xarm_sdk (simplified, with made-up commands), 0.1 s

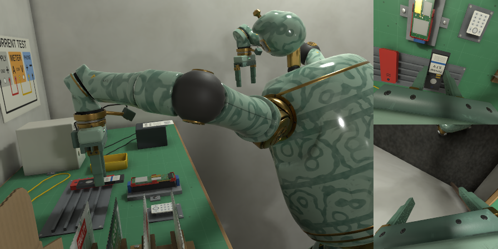R 579 -384 167, 0 0 -100, 0 100 0, 110. L 381 562 75, -1 0 -100, -75 66 0, 39. Base. Camera -296 995 338, 66 -72 -20, -75 -66 -10
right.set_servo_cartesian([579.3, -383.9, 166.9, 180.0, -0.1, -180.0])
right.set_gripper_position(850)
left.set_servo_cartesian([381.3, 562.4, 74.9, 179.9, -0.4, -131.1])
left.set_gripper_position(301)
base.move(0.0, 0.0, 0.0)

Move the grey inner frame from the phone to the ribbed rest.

right.set_servo_cartesian([579.3, -384.0, 167.1, 180.0, 0.0, -180.0])
left.set_servo_cartesian([391.5, 598.3, 53.8, 179.6, 0.2, -131.1])
left.set_gripper_position(220)
base.move(0.0, 0.2, 0.0)
